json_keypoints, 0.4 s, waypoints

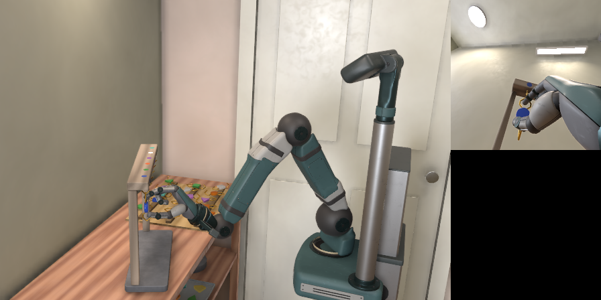R 511 381 246, 66 75 -6, 24 -13 96, 19, tips 16 22 124, 15 70 126, 6 44 69. Base. Camera -97 1491 798, 32 -90 -30, -94 -34 3
{"arm": {"points": [431.4, 290.9, 254.0, 506.1, 383.1, 227.5, 515.4, 378.0, 265.5], "thumb": [15.6, 22.4, 124.3], "index": [15.3, 70.2, 125.6], "middle": [6.3, 43.6, 69.4]}, "base": [0.0, 0.0, 0.000]}

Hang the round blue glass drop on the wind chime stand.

{"arm": {"points": [424.1, 287.4, 257.7, 498.5, 379.8, 230.7, 508.0, 374.6, 269.7], "thumb": [15.5, 22.9, 124.3], "index": [15.3, 72.4, 125.6], "middle": [6.3, 43.5, 72.1]}}
